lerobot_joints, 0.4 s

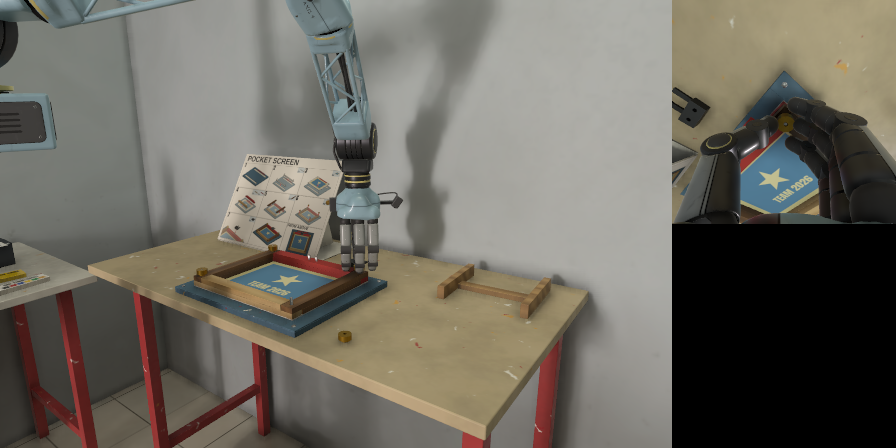R joints 32 74 44 93 109 -46 -14, 751 -35 67, -1 -2 -100, -50 -87 2, 19, tips 0 -20 175, 30 13 176, 0 23 178, -30 13 176. Torso joints 778. Camera 168 -948 433, 48 84 -25, 86 -50 -2
{"j1.pos": 32.5, "j2.pos": 74.4, "j3.pos": 43.5, "j4.pos": 92.7, "j5.pos": 108.8, "j6.pos": -46.0, "j7.pos": -14.2, "grip.pos": 12, "thumb_x.pos": 0.0, "thumb_y.pos": -19.5, "thumb_z.pos": 174.8, "index_x.pos": 30.3, "index_y.pos": 12.9, "index_z.pos": 176.1, "middle_x.pos": 0.0, "middle_y.pos": 22.7, "middle_z.pos": 178.3, "ring_x.pos": -30.3, "ring_y.pos": 13.0, "ring_z.pos": 176.0, "t1.pos": 777.9}

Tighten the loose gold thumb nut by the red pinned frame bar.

{"j1.pos": 29.8, "j2.pos": 72.4, "j3.pos": 39.2, "j4.pos": 91.7, "j5.pos": 115.9, "j6.pos": -43.3, "j7.pos": 24.5, "grip.pos": 3, "thumb_x.pos": 0.0, "thumb_y.pos": -10.3, "thumb_z.pos": 171.6, "index_x.pos": 30.3, "index_y.pos": 11.9, "index_z.pos": 176.1, "middle_x.pos": 0.0, "middle_y.pos": 12.9, "middle_z.pos": 175.3, "ring_x.pos": -30.3, "ring_y.pos": 13.2, "ring_z.pos": 176.0, "t1.pos": 777.8}
